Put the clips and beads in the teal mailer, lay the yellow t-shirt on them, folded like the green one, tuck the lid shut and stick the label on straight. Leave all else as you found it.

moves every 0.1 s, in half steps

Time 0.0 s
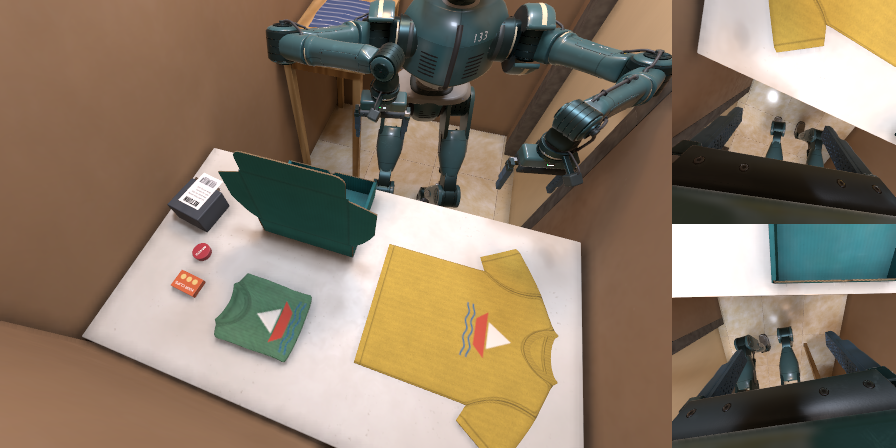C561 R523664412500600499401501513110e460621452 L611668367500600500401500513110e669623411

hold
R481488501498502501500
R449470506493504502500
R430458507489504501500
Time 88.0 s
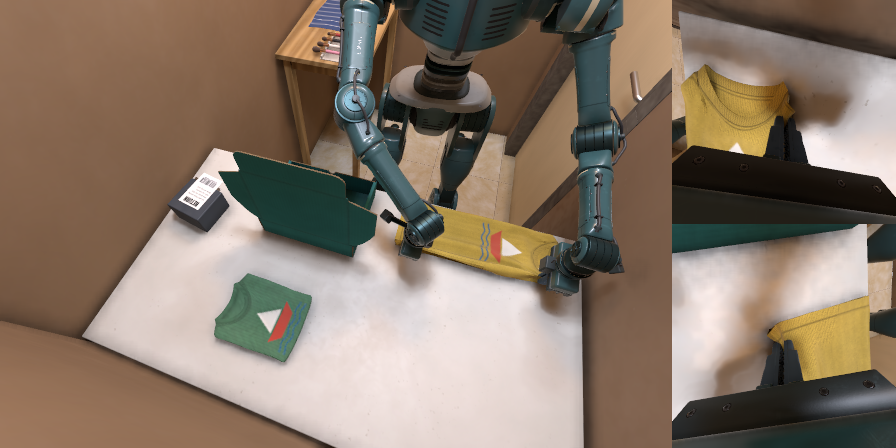C561 R540703347499596529533473590003e504621389 L626703318508599510466512407003e646646384

hold
hold
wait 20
R497498495500500498512 L497498495502500499512
R495496488500500498525 L494496490502500499525
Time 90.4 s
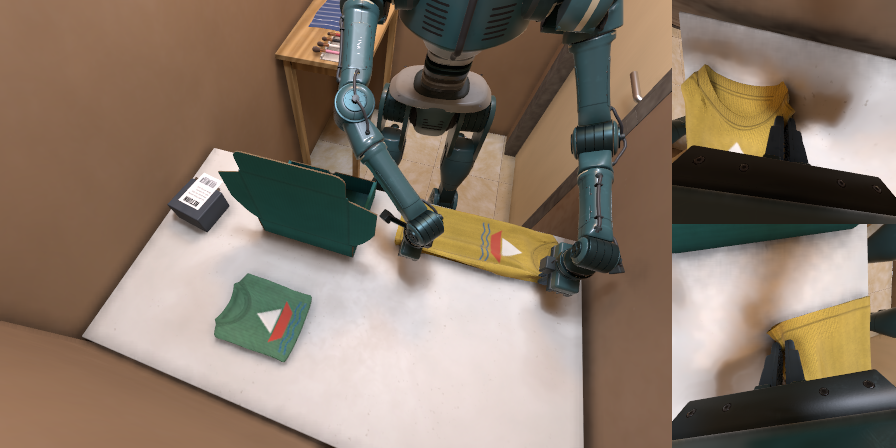C561 R540703346499596529533473590010e504621389 L626703318509599510466513407006e645646383

R495494486 L493496486500500498500
R495492486500500500512 L493496486500500498516
R497494489 L495494488
R498496493 L498496493
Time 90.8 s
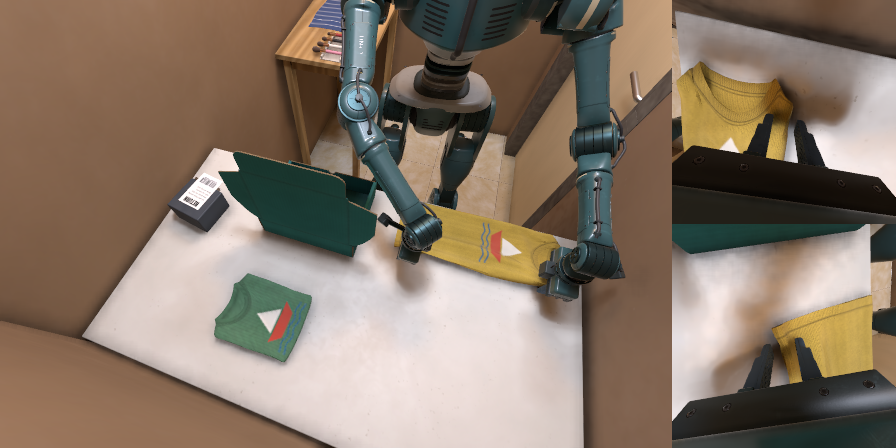C561 R539702344500596529533472590031e506620389 L625702315510599511466513407030e643644381

hold
hold
hold
R497482489496498501506 L498480491493500502507
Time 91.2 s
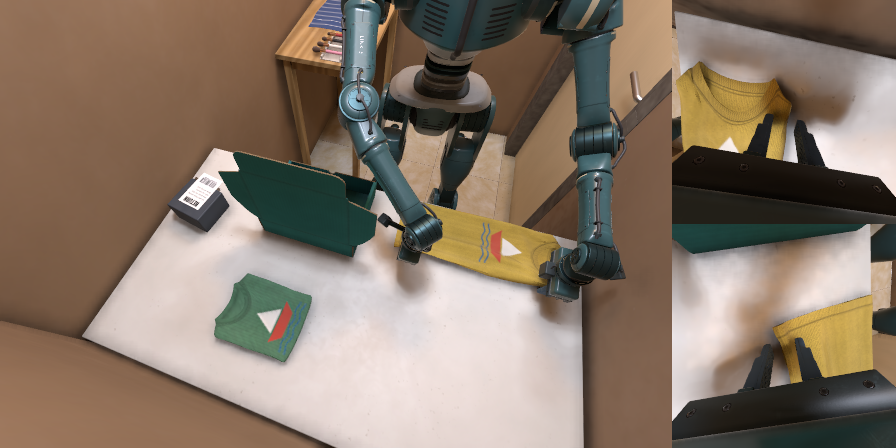C561 R539701343500596529533473590031e506620389 L625701315509599510466513407030e642644380

R495466480491498504511 L494462482486500507512
R496458483486500507500 L496454483482500508500
R498456491483500508506 L497456487480500507505
R499452498482500508500 L498454491477500509500
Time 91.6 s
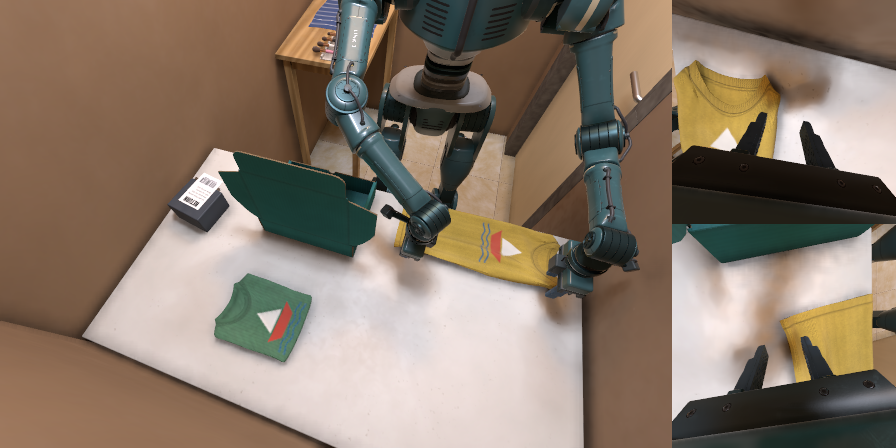C561 R538691340494598518533485593047e500614387 L624691311504600495466497406047e647645383

R500452500480500505504 L499452496475500510504e538506528
R502454500480500505500 L500454498475500508500
R501458502482500506500 L500458498480500507500
R500474502 L500474498488498505500
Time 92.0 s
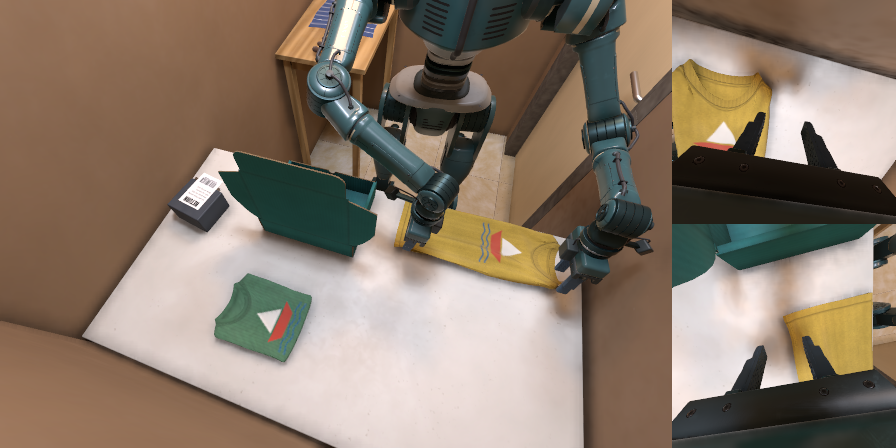C561 R538682340491599504533500594051e491607387 L624681311498598479466479408051e654646389

R500492500498500501500
hold
hold
hold
hold
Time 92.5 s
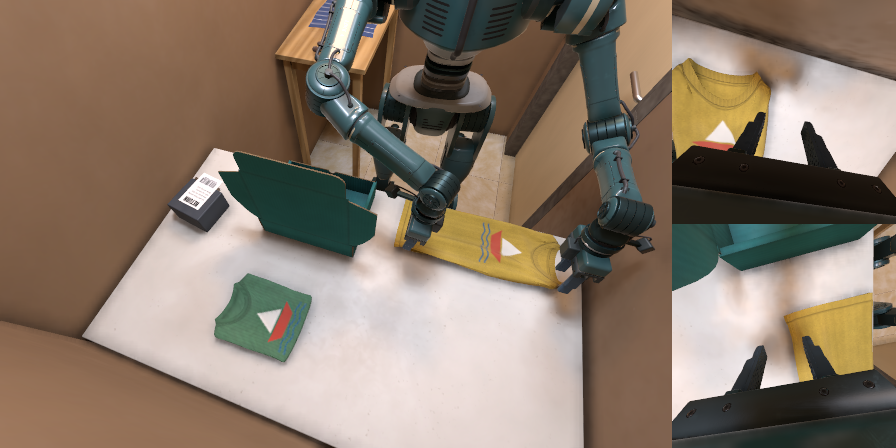C561 R538681340490599504533500594051e490606387 L624681311498598478467479408051e654646389

R510502511498488501500 L491504502500512500500
R520504520495476505500 L484506506499522498500
R523504522494470507500 L485506509499526496500
R523504522494470507500 L485506509499526496500
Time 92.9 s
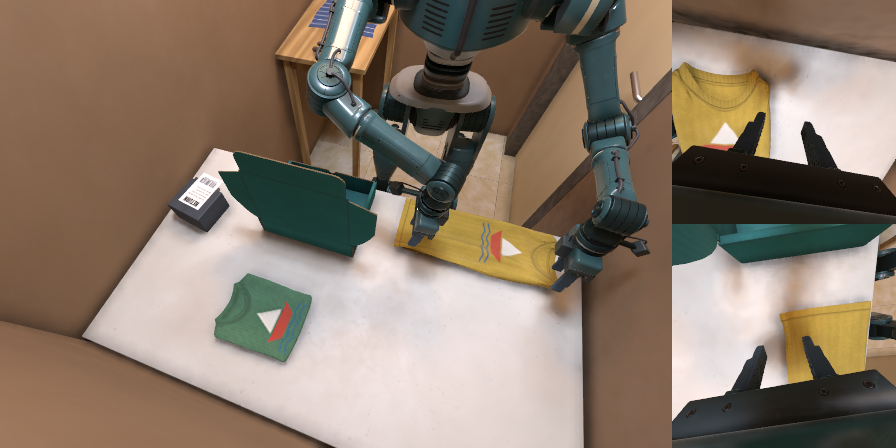C561 R542682344487599499519504598051e491606387 L621682312497598478454479413051e655646390

R523506522494472507500 L483506508499526496500
R525506523494472507503 L483506508501526496500
R525504525494468507500 L483506508501526496500
R527504525494468507500 L481506510499528496500
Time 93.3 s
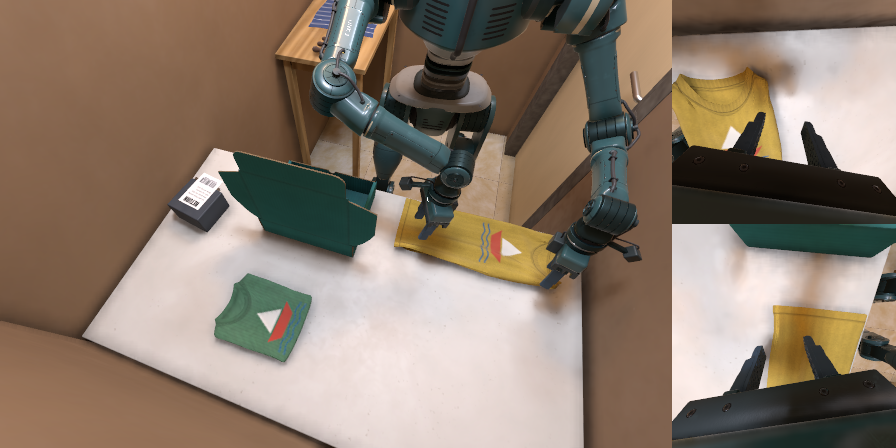C561 R547683349483598491496509600054e493605386 L618684314496598479438481424051e655646389

R525504525494470507500 L481506510499528496500
R525504523494470507500 L483506508501526496503
R525504523494470507500 L483506508501524496500
R525504523492472506500 L483506508499526498500
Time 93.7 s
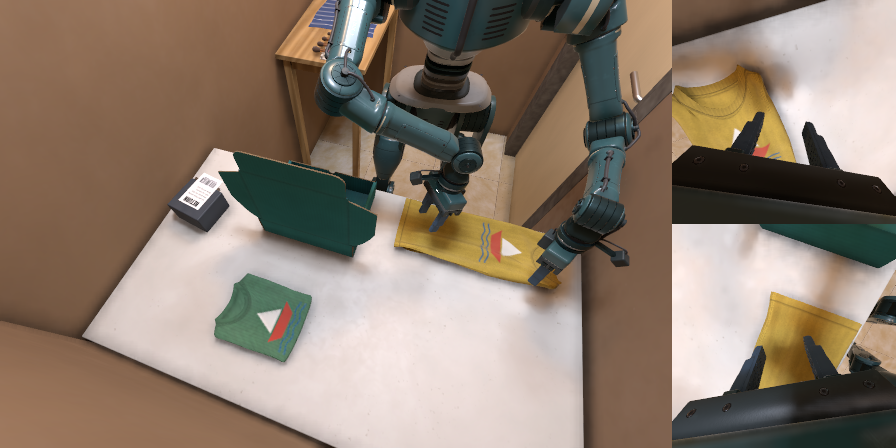C561 R553684354480596482473513595054e497604385 L614685316495598480423484438054e655646389

R525506523492472506500 L483506508499526498500
R527506523494470507500 L483506508501526496500
R525504523494470507500 L483506508501526496500
R526504521494472507500 L483506508499524496500
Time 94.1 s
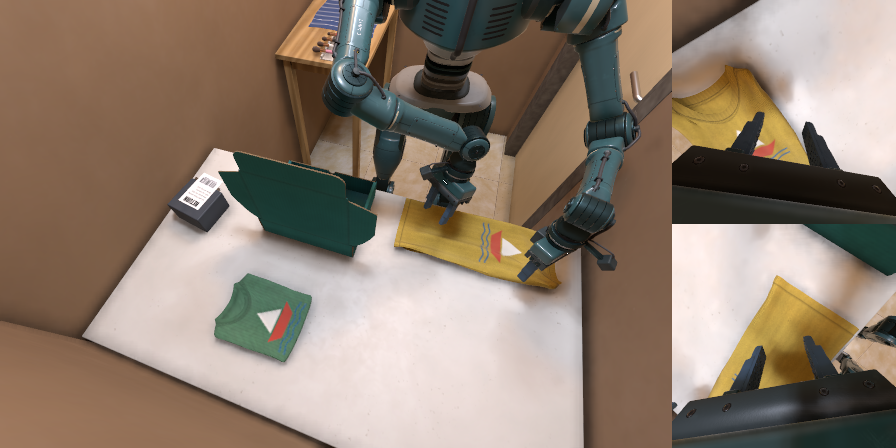C561 R558685359480594473454515587054e501604384 L610686317494598481413486453054e655645388

R525504523495472505500 L483506508499524496500
R527504523495470505500 L483504508501526496500
R527504523494470507500 L483506508501526496500
R527504523494472507503 L483506508499526498503
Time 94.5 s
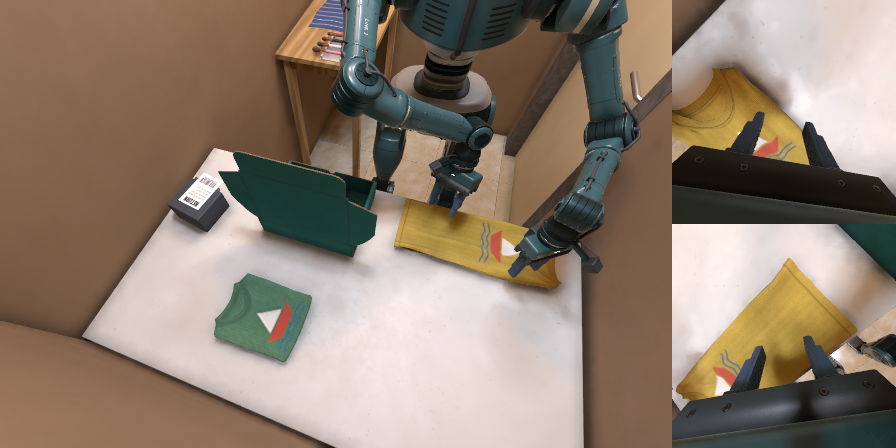C561 R563686364483592465435516574054e506603383 L607688319494598482405489470054e655645387

R526502521494472507500 L483506508499526498500
R528504520494470507500 L481506510501526496500
R539510510496470509500 L473510516501528494500
R550518498497472512500e548520504 L465514522501530494500
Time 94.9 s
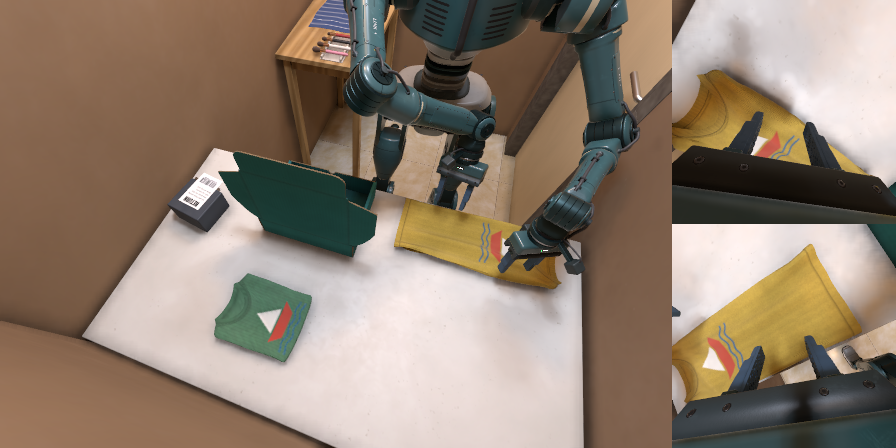C561 R570687368486589457419515557057e513603383 L603689321494598484401492490057e654645387

R559520488497472512500e543542511 L460516527503530497500
R560520484497474512500e537556518 L458516528503530497500
R558522482497474512500e540554521 L457516530501530494500
R560522482499474512500e546544522 L457516530501530494500
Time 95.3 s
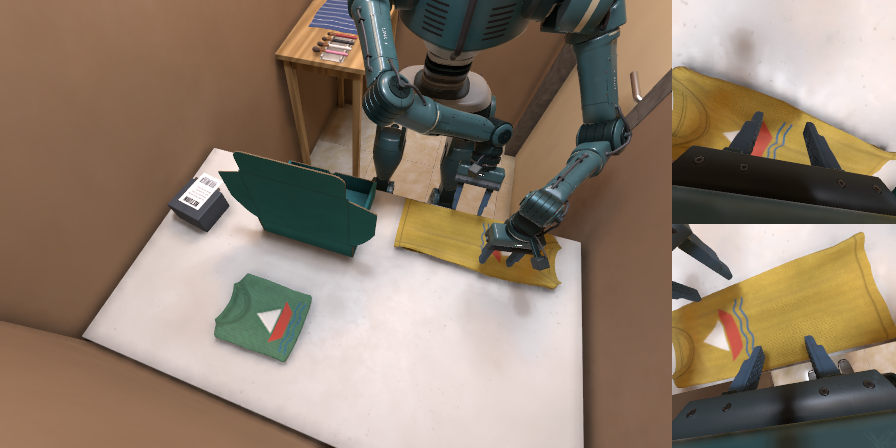C561 R584692365487587452407507537057e523614386 L593693328495599487401497516057e650646386

R561522480499474512500e550538523 L457516530503530495500
R556520481498476510500e548528523 L460516529503528495500
R535512491499484506500 L475510518503516497500
R511504497
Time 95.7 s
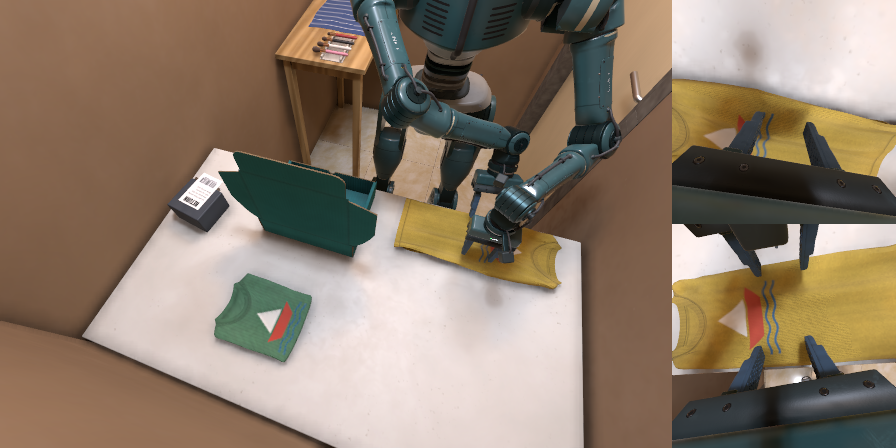C561 R595696361489586450402500521057e532620391 L585696334496599490406500534057e645647385

hold
hold
hold
Re495514505
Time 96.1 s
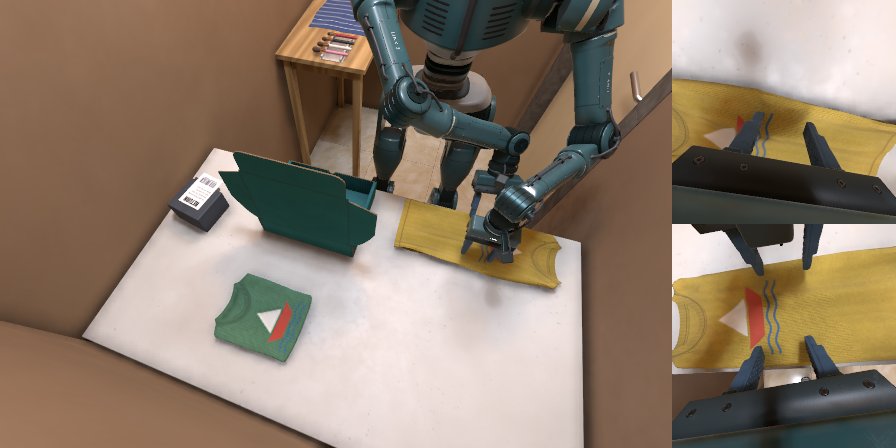C561 R595696361489586450402500521057e532620391 L585696334496599490406500534057e645647385

Re489528510
R500502500e489530512 L500502500
R500510500e495524511 L500512500
R500520500 L502524499
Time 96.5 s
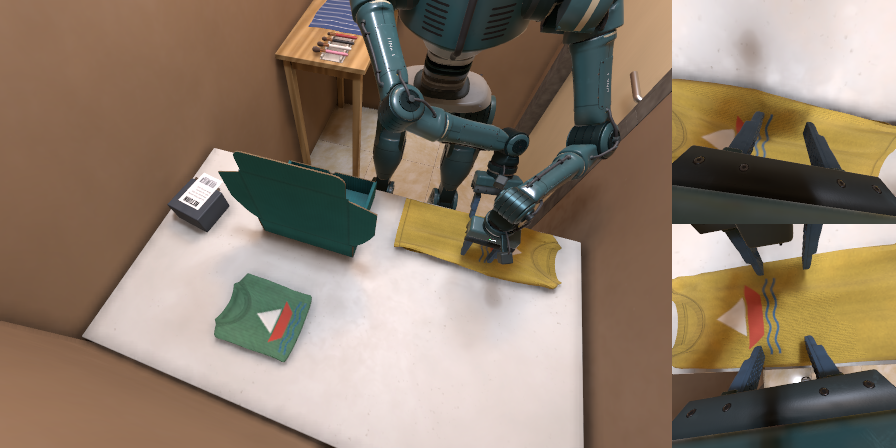C561 R595698361489586450402500521057e530625393 L585698334496599491406500534057e645647385

R500526500 L502530499
R500526500 L502530499
R502516500 L500520500
R500504500500500498500 L500506500
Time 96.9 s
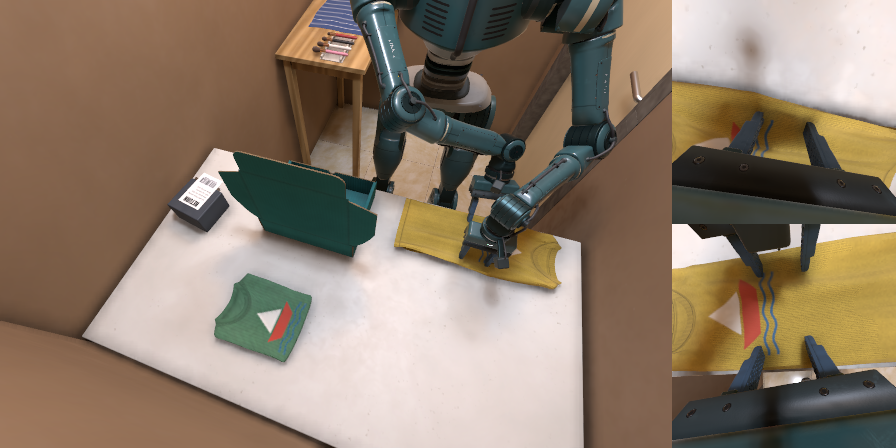C561 R595702361489586450402500521057e532627394 L585703333496599491406500534057e645648386

R500500500 L500500500498502500497
hold
L500500500500500500500
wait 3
L500500500500500500503
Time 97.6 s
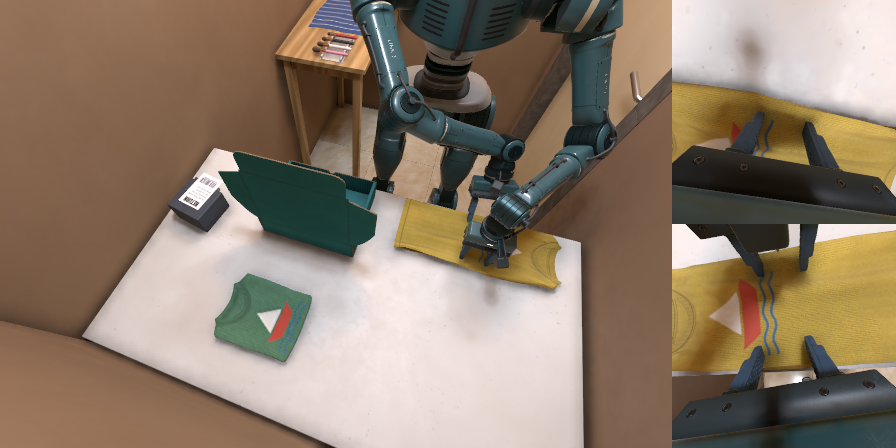C561 R595702361490586450402500521057e531627394 L585703333496599490406500534054e645648386

hold
R500504500 L500504500
R500506500 L500508500500500500497
R500506500 L500508502
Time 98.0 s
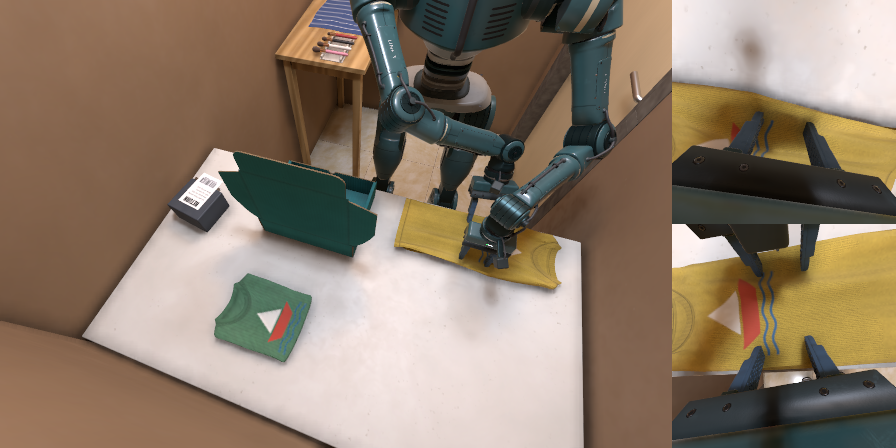C561 R595703361490586450402500521057e531628395 L585704333496599490406500534054e645648386

R500506500 L500508500
R500506500 L500508500
R500506500500500500492 L500508500500500500496
R500506500 L500508500
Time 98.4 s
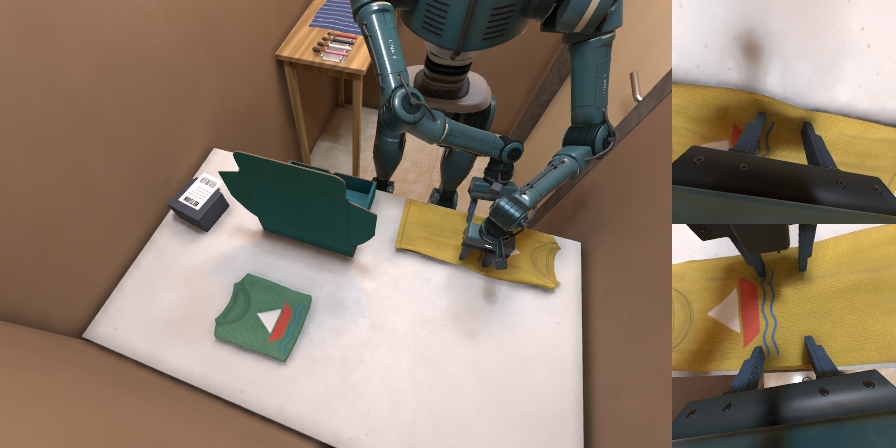C561 R595704361490586450402501521056e532628395 L585705333496599490406500534050e644649387

R500508500 L500506500
R500508500 L500506500
R500508500500500500496 L500508500500500500494
hold
